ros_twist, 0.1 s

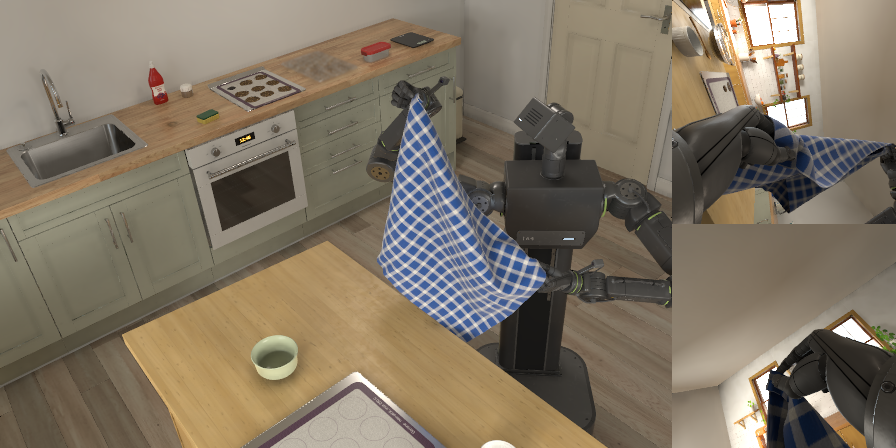R 343 -374 1587, 94 30 15, 15 -78 61, 0, tips 13 33 103, 14 46 104, 5 38 53, -8 36 47, -18 35 43. L 406 -86 1151, -30 -76 58, -91 41 6, 0, tips 13 -35 105, 15 -44 106, 5 -38 53, -9 -36 47, -18 -35 43. Camera 1780 -265 2217, -81 -19 -56, -16 98 -10

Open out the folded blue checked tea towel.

right_twist: {linear: {x: 0.000, y: 0.000, z: 0.000}, angular: {x: 0.00, y: 0.00, z: 0.00}}
right_gripper: {position: 0.000}
right_thumb: {thumb_x: 0.000, thumb_y: 0.000, thumb_z: 0.000}
right_index: {index_x: 0.000, index_y: 0.000, index_z: 0.000}
right_middle: {middle_x: 0.000, middle_y: 0.000, middle_z: 0.000}
right_ring: {ring_x: 0.000, ring_y: 0.000, ring_z: 0.000}
right_little: {little_x: 0.000, little_y: 0.000, little_z: 0.000}
left_twist: {linear: {x: 0.000, y: 0.000, z: 0.000}, angular: {x: 0.00, y: 0.00, z: 0.00}}
left_gripper: {position: 0.000}
left_thumb: {thumb_x: 0.000, thumb_y: 0.000, thumb_z: 0.000}
left_index: {index_x: 0.000, index_y: 0.000, index_z: 0.000}
left_middle: {middle_x: 0.000, middle_y: 0.000, middle_z: 0.000}
left_ring: {ring_x: 0.000, ring_y: 0.000, ring_z: 0.000}
left_little: {little_x: 0.000, little_y: 0.000, little_z: 0.000}
